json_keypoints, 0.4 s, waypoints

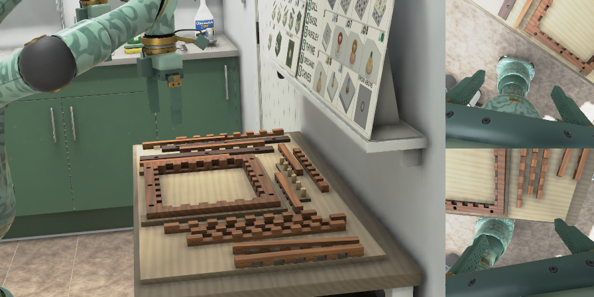R 411 -394 270, 0 0 -100, 0 -100 0, 110. L 410 31 337, 0 0 -100, 0 -100 0, 110. Base. Camera -89 -1745 606, 40 87 -28, 90 -43 -5
{"right": {"points": [410.8, -394.0, 390.0, 410.7, -329.1, 270.0, 410.8, -459.1, 270.1]}, "left": {"points": [410.1, 31.1, 456.8, 410.1, -33.9, 336.8, 410.0, 96.1, 336.8]}, "base": [0.0, 0.0, 0.000]}

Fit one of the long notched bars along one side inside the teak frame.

{"right": {"points": [411.7, -394.0, 390.2, 411.6, -329.1, 270.2, 411.7, -459.1, 270.3]}, "left": {"points": [410.9, 30.9, 457.0, 410.9, -34.1, 337.0, 410.9, 95.9, 337.0]}, "base": [38.3, -8.5, -0.075]}
